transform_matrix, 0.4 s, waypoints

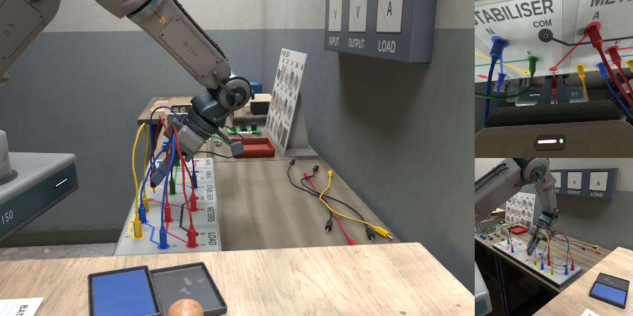R 414 65 74, -63 -11 -77, 17 -99 0, 10. Base. Camera 695 -800 354, -13 96 -26, 99 14 -1
matrix: 0.757 0.169 -0.632 0.414 0.131 -0.986 -0.107 0.065 -0.641 -0.002 -0.768 0.074; gripper: 0.010
base: 0.000 0.000 0.000

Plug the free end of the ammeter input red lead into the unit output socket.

matrix: 0.758 0.169 -0.631 0.404 0.129 -0.986 -0.109 0.064 -0.640 0.001 -0.768 0.067; gripper: 0.000
